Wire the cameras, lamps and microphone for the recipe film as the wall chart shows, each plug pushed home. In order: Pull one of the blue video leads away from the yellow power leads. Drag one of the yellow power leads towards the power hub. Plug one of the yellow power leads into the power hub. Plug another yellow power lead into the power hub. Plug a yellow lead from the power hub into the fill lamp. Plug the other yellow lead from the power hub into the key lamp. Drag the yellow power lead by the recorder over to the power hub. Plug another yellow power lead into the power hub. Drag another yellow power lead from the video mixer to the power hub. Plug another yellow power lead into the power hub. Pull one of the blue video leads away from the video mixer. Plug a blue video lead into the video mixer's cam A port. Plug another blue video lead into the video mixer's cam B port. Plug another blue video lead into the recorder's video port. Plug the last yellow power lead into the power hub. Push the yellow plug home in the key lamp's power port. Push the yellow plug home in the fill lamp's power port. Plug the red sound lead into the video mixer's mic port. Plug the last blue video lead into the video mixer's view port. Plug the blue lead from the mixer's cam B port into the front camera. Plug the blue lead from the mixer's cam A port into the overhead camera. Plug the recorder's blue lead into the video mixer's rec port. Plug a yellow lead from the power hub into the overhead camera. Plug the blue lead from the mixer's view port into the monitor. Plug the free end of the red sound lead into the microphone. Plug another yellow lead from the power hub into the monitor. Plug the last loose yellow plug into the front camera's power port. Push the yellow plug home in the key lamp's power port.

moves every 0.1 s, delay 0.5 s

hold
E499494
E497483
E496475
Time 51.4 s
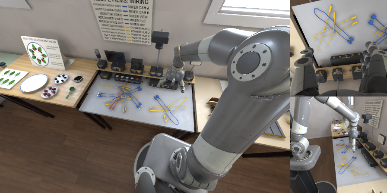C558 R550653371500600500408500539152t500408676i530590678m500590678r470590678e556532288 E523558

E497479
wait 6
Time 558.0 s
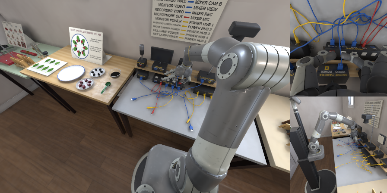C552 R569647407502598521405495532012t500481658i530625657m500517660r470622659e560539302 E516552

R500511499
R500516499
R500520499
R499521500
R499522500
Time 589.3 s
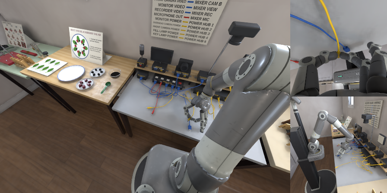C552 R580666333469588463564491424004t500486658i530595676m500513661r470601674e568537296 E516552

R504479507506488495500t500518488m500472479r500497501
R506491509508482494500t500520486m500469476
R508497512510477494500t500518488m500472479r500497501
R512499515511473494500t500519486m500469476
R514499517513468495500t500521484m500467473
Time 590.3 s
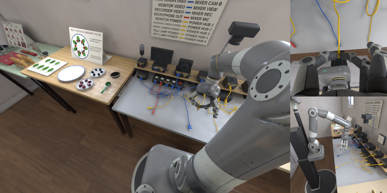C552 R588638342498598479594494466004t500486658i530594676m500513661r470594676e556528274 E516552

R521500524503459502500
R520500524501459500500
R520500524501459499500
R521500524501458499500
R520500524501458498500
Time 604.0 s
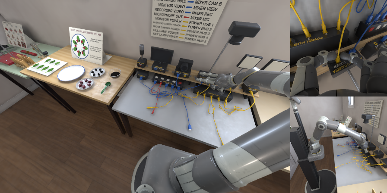C552 R630649399478579557418453533012t500481658i530620661m500517660r470619662e605549281 E516552

R493491484
R491492479
R492495478
R493498482
R495500488
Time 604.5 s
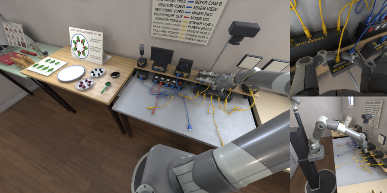C552 R629648397478579557418453533014t500480658i530624657m500518660r470624657e604548280 E516552

R497500494
hold
hold
hold
R499494499500501500500t500493500m500507500
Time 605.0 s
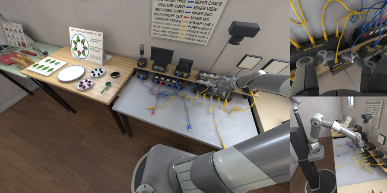C552 R625645387478579557418454533014t500480658i530624657m500517660r470624657e599542273 E516552

R498486497499504500500
R494479492496509499500
R490477488493514497500
R487484487489518497500
R486493486485520498500
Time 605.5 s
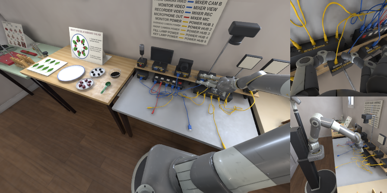C552 R625645386478579557418453533014t500480658i530624657m500517660r470624657e598542271 E516552

R487497485484521498500
R486497483483523499500
R485498481483526501500
R485500481483527503500
R484500479484530505500
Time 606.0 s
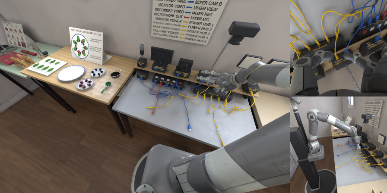C552 R621635380494587549428462558027t500474658i530624656m500524661r470624657e581533271 E516552

R480500472484538508500
R475501465486546510500
R473500461492549508500
R472500460497549504500
R472500461498548501500
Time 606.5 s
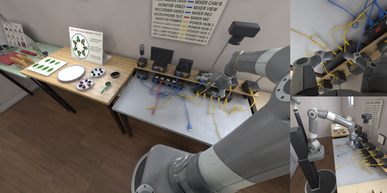C552 R613635369508598520466483593028t500474658i530624656m500524661r470624657e567529274 E516552

R474501464498545499500
R476502468496541496500
R478503470493538494500
R479509473490535493500
R480523475487534494500
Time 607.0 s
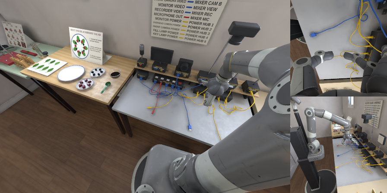C552 R599635349503600502553497585028t500474658i530624656m500524661r470624657e558527269 E516552

R482536477486532495500
R486545483485525497500
R490545488486518499500
R495534494490510500500
R498521497495504500500e518507520
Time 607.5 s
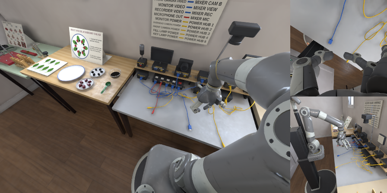C552 R586638332510599486597494525028t500474658i530624656m500524661r470624657e547525258 E516552

R498509498
R500503499500500500500
hold
hold
R500502500
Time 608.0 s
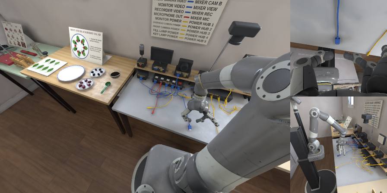C552 R580659323504592461599491490028t500474658i530624656m500524661r470624657e560529277 E516552

R500505500
R501512501
R502518501500501500500
R501522500
R500523500
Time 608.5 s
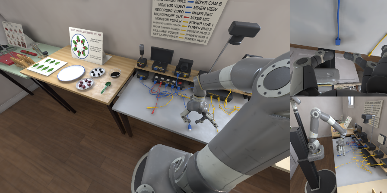C552 R580660323504592461599491489028t500474658i530624656m500524661r470624657e563530279 E516552

R500522500
R500520500
R500514499
R500507500
hold
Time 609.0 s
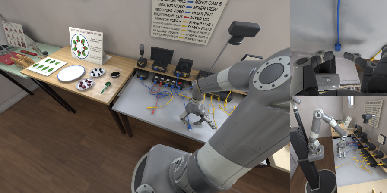C552 R580669323504592460599491488028t500474658i530624656m500524661r470624657e567532285 E516552

R501502500
Rt500505501m500494499
hold
hold
Rt500503501m500495500
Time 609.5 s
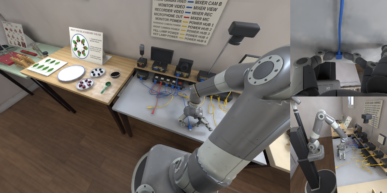C552 R580677324504592460599491489027t500474657i530624656m500524661r470624657e571535291 E516552

Rt500497501m500499500
Rt500504498i500498502m500488494r500497503
Rt500512493i500496504m500476485r500493506
Rt500519489i500493506m500469478r500493506
R501499500i500492506m500472480r500492506
R501495500t500520489i500492506m500470480r500492506
R500489500t500519490i500492506m500471482r500492506
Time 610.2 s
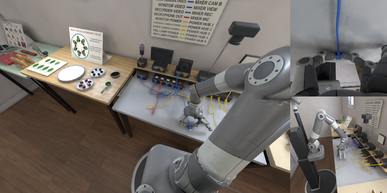C552 R580677324504592461599491489017t500479657i530624656m500519660r470624657e570535290 E516552

R500484500t500516492i500492505m500475485r500492505
R500483500t500512494i500492505m500480489r500492505
R500487500t500509496i500492505m500485492r500492505
R500492500i500492505r500492505
Ri500492505r500492505
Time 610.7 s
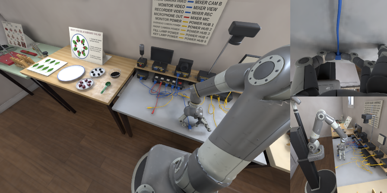C552 R580676323504592461599491489013t500479656i530616663m500516659r470615665e570535290 E516552

Ri500492504r500494503
Ri500492504
hold
R500496500r500498501
R500488500
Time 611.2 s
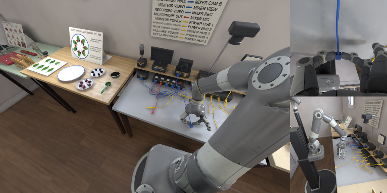C552 R580669324504592461599491489013t500480657i530605671m500516660r470604672e567532285 E516552

R500474500
R500459500
R499449501502498500500t500510495m500484491
R497446504504496501500t500512493m500480489
R494455509506492502500t500514492m500477486
